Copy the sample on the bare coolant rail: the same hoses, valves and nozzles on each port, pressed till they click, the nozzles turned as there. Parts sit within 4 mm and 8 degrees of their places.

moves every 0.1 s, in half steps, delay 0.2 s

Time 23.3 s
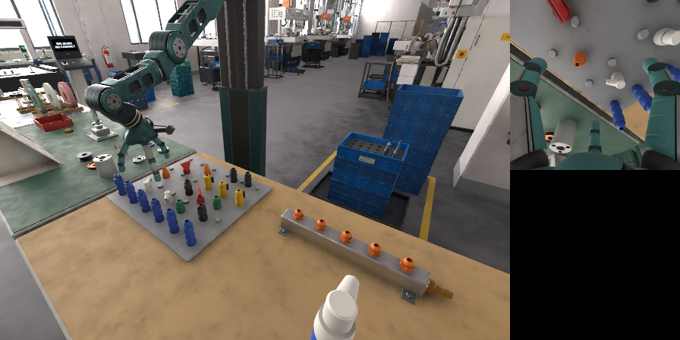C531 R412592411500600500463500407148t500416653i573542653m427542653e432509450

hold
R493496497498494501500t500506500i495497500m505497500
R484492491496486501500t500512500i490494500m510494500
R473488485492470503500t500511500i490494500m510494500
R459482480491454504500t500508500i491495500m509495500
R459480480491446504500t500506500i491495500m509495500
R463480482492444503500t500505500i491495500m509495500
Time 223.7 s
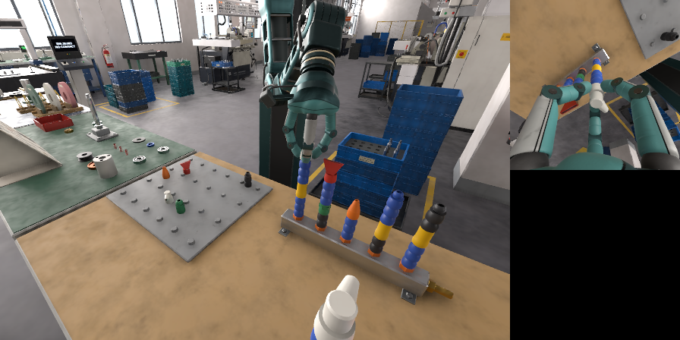C531 R527554359499600499521501598017t500485651i516509651m484509651e518536428

Ri468484476m531487479
Ri468484476m531487479
Ri468484476m531487479
Ri468484476m532487479
Rt500512494i480490489m519493490
Rt500501499i498499499m502499499
Rt500499500i501500500m499500500
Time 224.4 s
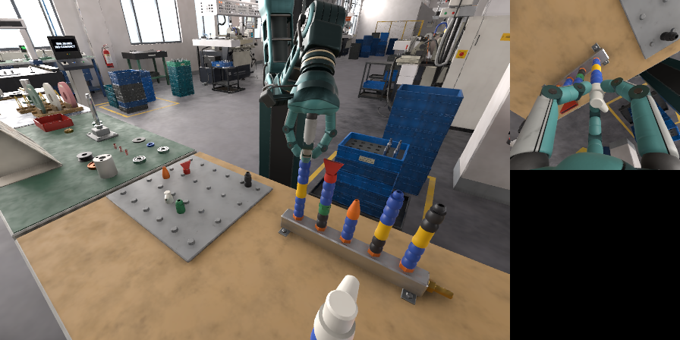C531 R527554359499600499521501598019t500485651i517510652m484510651e518536428

Rt500499500i501500500m499500500
Rt500499500i501500500m499501500
Rt500498500i501501500m498501500
Rt500489500i507504500m493504500
Ri508505500m492504500
Rt500492501i505503501m495503501
hold
R500490500503500501500
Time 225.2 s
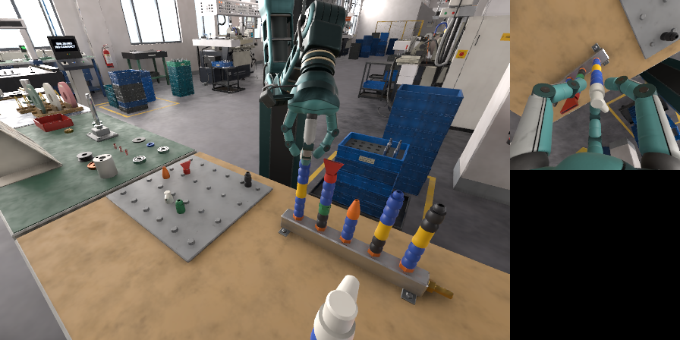C531 R527554359499600499521501598036t500474652i524514652m477513652e518536428

R498470501t500499500
R491446504500502500500
R478426510500508500500
R458432520500518500500
R431468531502528499500
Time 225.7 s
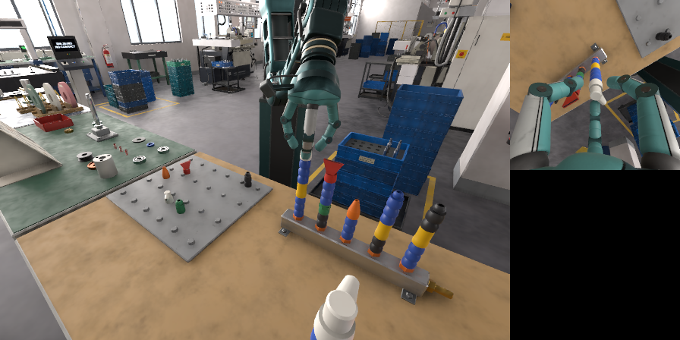C531 R525546360499600500523501597042t500471652i526515653m475515652e519534422

R412504539503534501500
R407526542501536502500
R409536544500538500500t500496500i503502500m496502500
R413542546500538500500
R415546546499536503500
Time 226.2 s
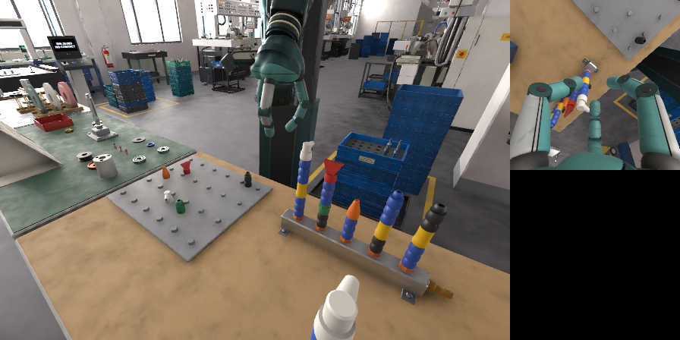C531 R508542368499600500546500589042t500471652i526515653m475515652e514535425

R416550548499536503500
R418550550501536502500
R420550553500536500500
R421550555498536501500
R423550558499536503500
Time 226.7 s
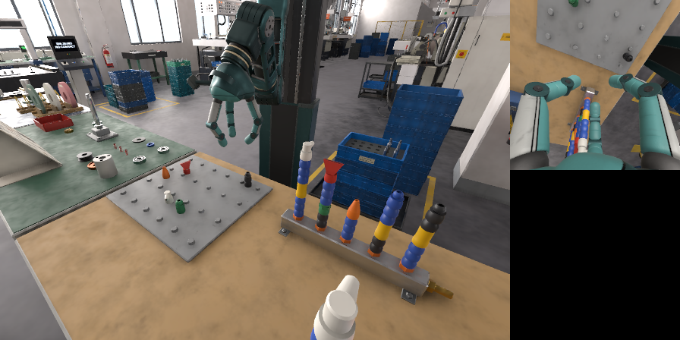C531 R485554381500600500573500568050t500467652i529516653m471517653e510539441

R427550560501536502500
R428550562501536502500
R429550563499536503500
R432550567499536503500
R434550570501536502500
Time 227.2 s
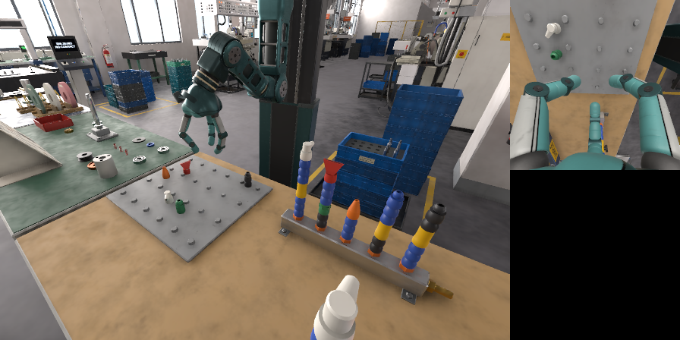C531 R465567396501600500591499540050t500467652i529516653m471517653e513539452

R434550570501536502500
R435550572501536502500
R436550573501536502500
R443544566501532502500
R455534551501524502500
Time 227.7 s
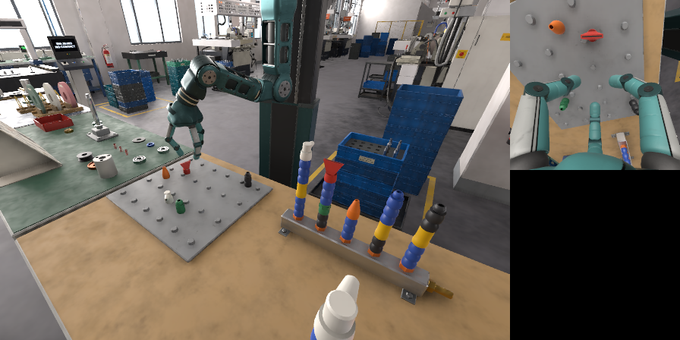C531 R445582417501600500600499505050t500467652i529516653m471517653e516539453

R469522533501516502500
R486510515
hold
hold
hold
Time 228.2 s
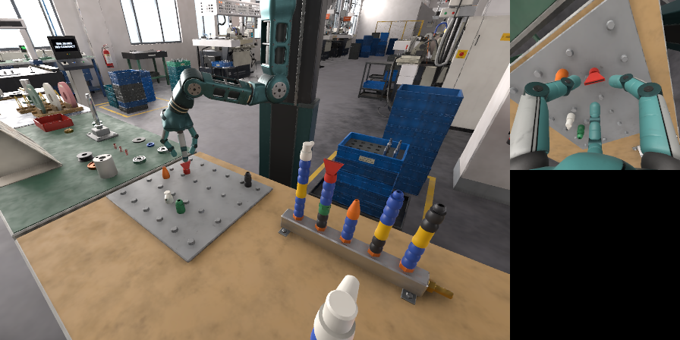C531 R437588427501600500599499488050t500467652i529516653m471517653e514539452

hold
R499518498
R499538498
R500546500
R500544500
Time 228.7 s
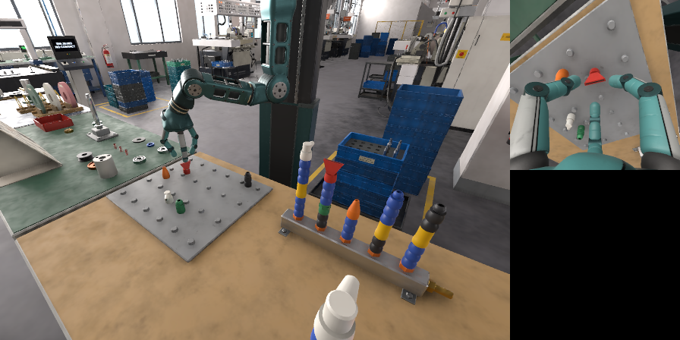C531 R437591427500600500599500488050t500467652i529516653m471517653e514539452

R502542499
R502540499
R500532500
R498520501
R500510500
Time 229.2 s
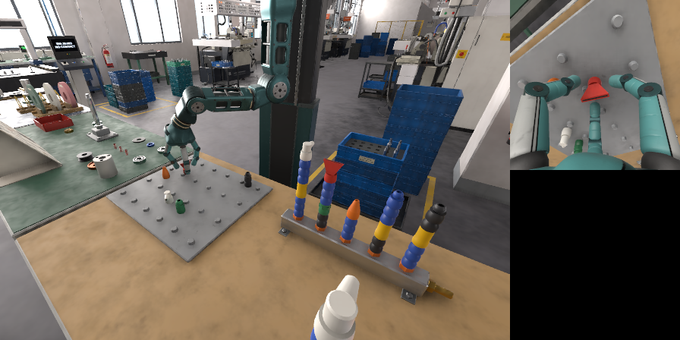C531 R437602427501600500599499489050t500467652i529516653m471517653e514539452

hold
hold
Rt500503500i497498500m503499500
R500500500t500505500i495497500m504497500
Rt500505500
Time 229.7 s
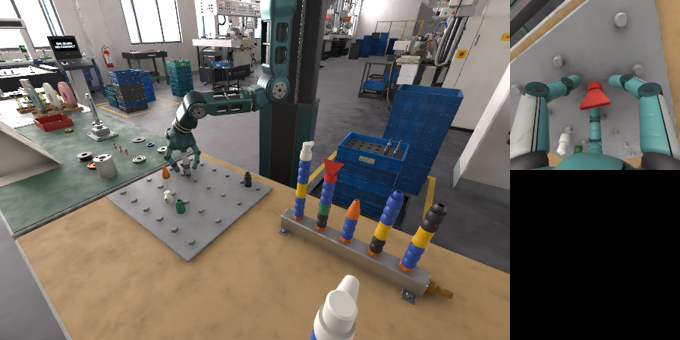C531 R437604427500600500599500489049t500467652i528516653m471517653e514539452

Rt500505500i495497500m504497500
Rt500505500i495497500m504497500
Rt500505500i495497500m504497500
Rt500505500i495497500m505497500
Rt500505500i495497500m505497500
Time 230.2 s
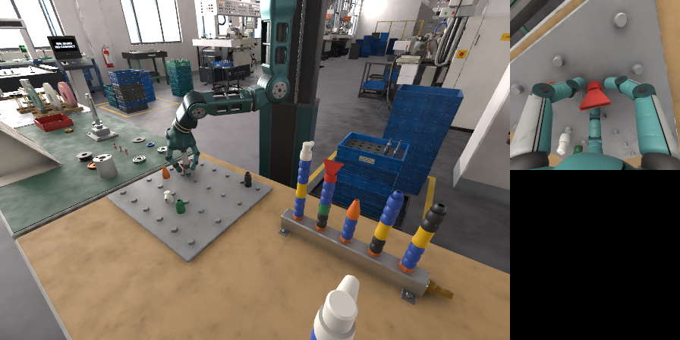C531 R437604427500600500599500489034t500475652i521512653m477513653e514539452

Rt500505500i495497500m505497500
Rt500505500i495497500m505497500
Rt500499500i500500499m505497500
Rt500505497i492496496m507496496
Rt500516492i480488488m518490489
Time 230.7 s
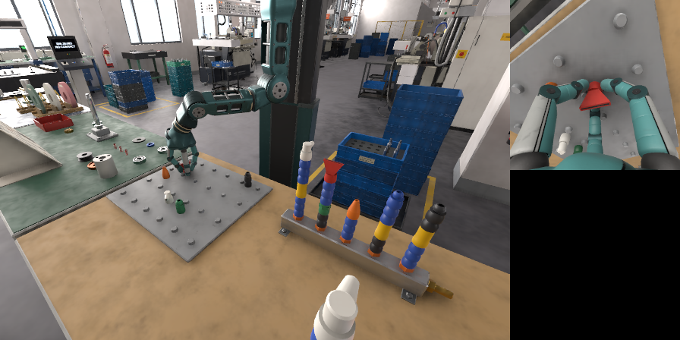C531 R437604427500600500599500489022t500480653i517510653m484510653e514539452

Rt500521490i475485484m522487485
hold
R500496500t500518491
R504484495
R510470483500496500500
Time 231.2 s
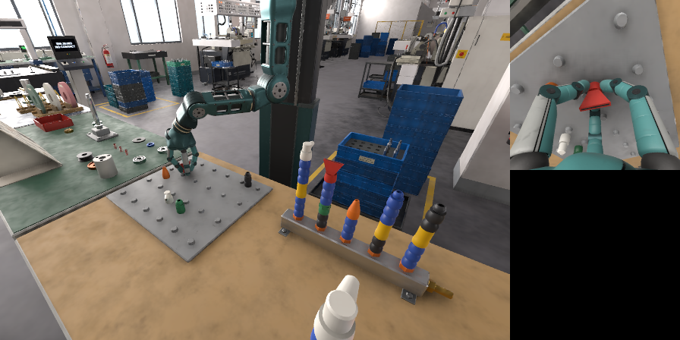C531 R437604427500600500599500489018t500482652i515509652m485509652e514539452

R523464452500486500500
R539466422500476500500
R547470409500472500500t500520490i475485484m523487485
R548470408499470498500t500522488i472483481m526485482
R548470408499470498500t500524486i470482478m529483479
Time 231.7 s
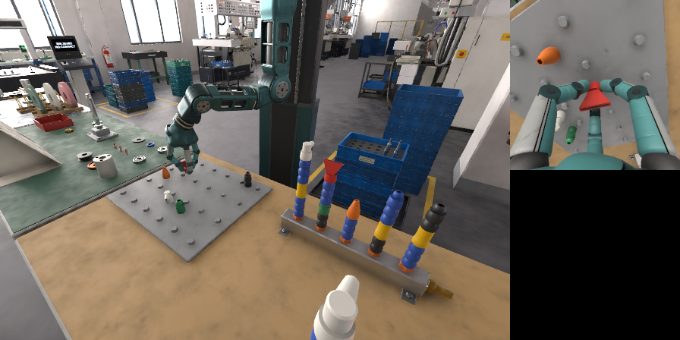C531 R444596412500600500600500503018t500482652i515509652m485509652e515539453

R550470410499472498500t500526485i469481476m530483477
R551470412499472498500i469481476
R553468412499470498500t500525485i469481476
R557468414499470498500
R559468416499470498500
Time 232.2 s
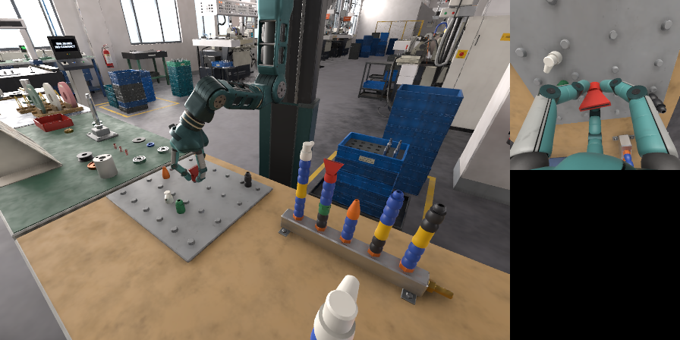C531 R456589391500600500596500527018t500482652i515509652m485508652e511539450

R561468416499470498500
R565468421499470498500
R567468425499470498500
R571468427499470498500
R573466430499468498500t500523487i472482479m527484481
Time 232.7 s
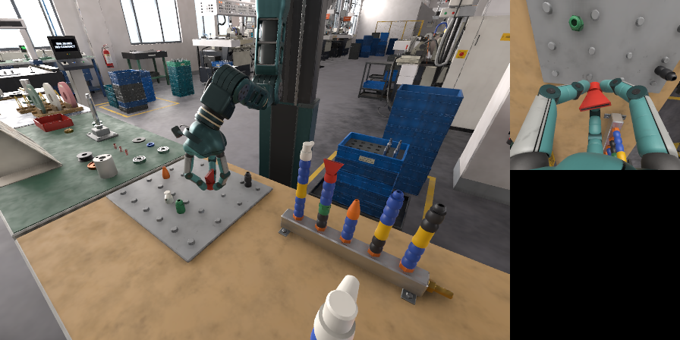C531 R473580369500600500585500553018t500482652i515509652m485508652e508539440

R575466433499468498500t500518491i477485485m521488487
R579466438500470500500t500521489i475484482m524486484
R584468442500470500500t500518491i477485485m521488486
R586468445499468498500i477485485
R587466450499468498500i477485485
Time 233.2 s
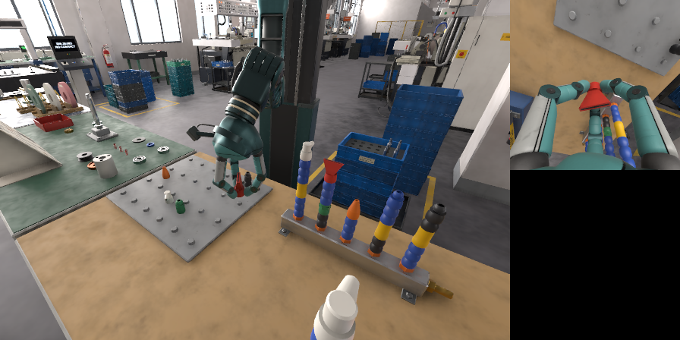C531 R493571351499600500567500575018t500482652i515509652m485509652e510536428

R590466455499470498500t500520490i476484484m523487485
R593468458499470498500i476484484
R593468462500470500500i476484483
R595468466500470500500i476484484
R598468469499470498500i476484484
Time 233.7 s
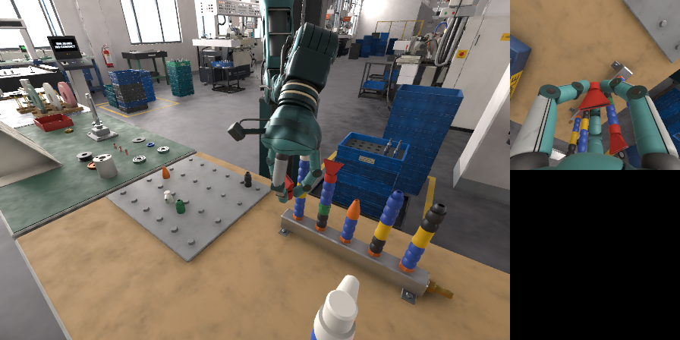C531 R518562339500600500542501591018t500482652i515509652m485509652e516532416

R597470472501470497500t500520489i476484484
R597470475500472500500i476484484
R598470476500472500500t500521489i475483483m524486484
R601472477499472498500i475483483
R602474478499472498500i475483482
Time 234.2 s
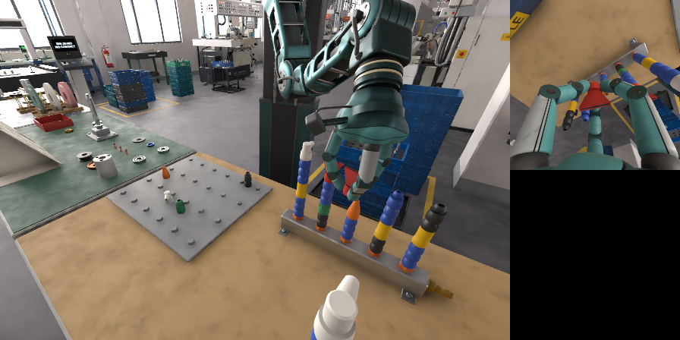C531 R546553330499600500514500599018t500482652i515509652m485509652e529523404

R601480481499470498500i475483482
R600486482499472498500t500522488i474482481m525485483
R579500487500478500500t500525486i471481478m528483480
R552512491500486500500t500526484i470480476m529483478
R524512496501492497500i470480476m529483478
